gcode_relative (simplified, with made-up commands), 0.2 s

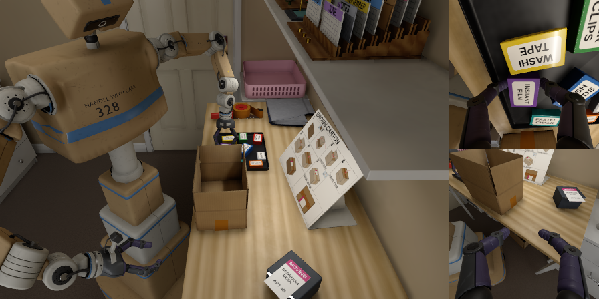R 415 -247 169, 30 81 -50, 94 -35 0, 50, tips 0 -33 146, 0 33 146. L 186 457 28, 7 -13 -99, 87 49 0, 51, tips 0 33 146, 0 -34 147. Base. Camera 854 -513 872, -46 66 -60, 83 56 -2

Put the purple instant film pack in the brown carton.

T1 G91 G1 X0.0 Y0.0 Z0.0 A0.0 B0.0 C0.0 S49.4
T2 G91 G1 X0.0 Y0.4 Z-0.2 A0.0 B0.0 C0.0 S34.4
T2 M100 (thumb) 0.0 -7.6 -1.5
T2 M100 (index) 0.0 9.5 -2.6
